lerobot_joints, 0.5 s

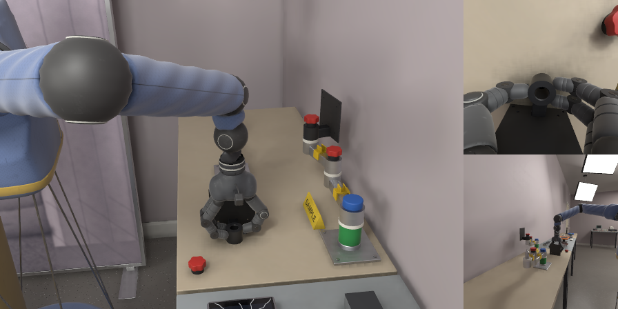R joints 117 58 -130 121 -69 3 -27, 620 -389 18, 1 0 -100, -100 7 -1, 32, tips 0 -28 158, 15 27 160, -15 26 159. Torso joints 651. Base. Camera 447 -1354 712, 16 88 -44, 98 -19 -3
{"j1.pos": 116.9, "j2.pos": 58.5, "j3.pos": -129.7, "j4.pos": 121.5, "j5.pos": -68.8, "j6.pos": 2.9, "j7.pos": -26.9, "grip.pos": 21, "thumb_x.pos": 0.0, "thumb_y.pos": -27.9, "thumb_z.pos": 157.9, "index_x.pos": 15.2, "index_y.pos": 27.2, "index_z.pos": 159.5, "middle_x.pos": -15.2, "middle_y.pos": 26.2, "middle_z.pos": 159.4, "t1.pos": 651.3, "forward.pos": 0.0, "left.pos": 0.0, "turn_left.pos": 0.0}

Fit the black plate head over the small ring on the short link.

{"j1.pos": 118.1, "j2.pos": 58.7, "j3.pos": -129.1, "j4.pos": 121.9, "j5.pos": -70.0, "j6.pos": 3.9, "j7.pos": -26.6, "grip.pos": 11, "thumb_x.pos": 0.0, "thumb_y.pos": -11.0, "thumb_z.pos": 150.0, "index_x.pos": 15.2, "index_y.pos": 10.8, "index_z.pos": 153.2, "middle_x.pos": -15.2, "middle_y.pos": 11.7, "middle_z.pos": 153.7, "t1.pos": 651.4, "forward.pos": 0.0, "left.pos": 0.0, "turn_left.pos": 0.0}
